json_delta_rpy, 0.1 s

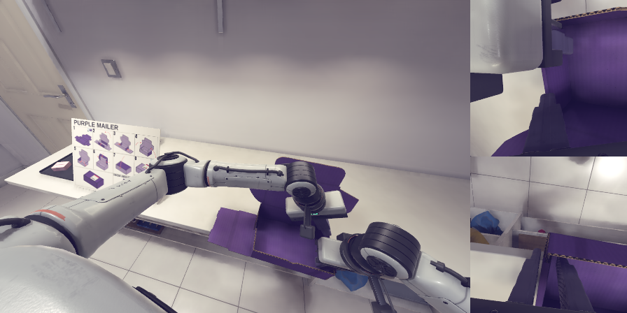R 411 -119 31, 24 5 -97, -20 98 0, 24. L 481 -101 85, 24 -46 -85, -17 84 -51, 0. Base. Head 26 38. Camera 145 39 552, 71 34 -62, 44 -90 0

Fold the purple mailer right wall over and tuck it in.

{"right": {"position": {"x": 0.6, "y": -0.2, "z": -0.4}}}
